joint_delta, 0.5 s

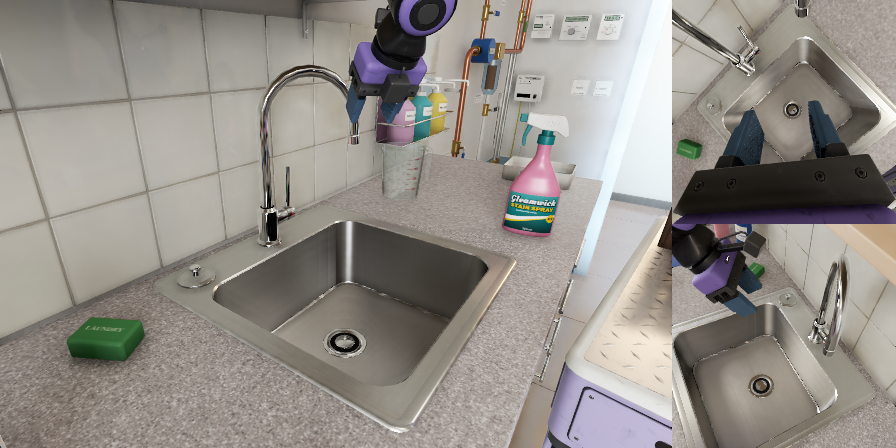R joints 83 13 9 117 -53 30 -96, 315 -645 1210, -22 -55 -80, -90 43 -5, 52. Camera 821 -221 1298, -65 -64 -40, -71 71 1

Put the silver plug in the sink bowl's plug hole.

R529564554472529404321500
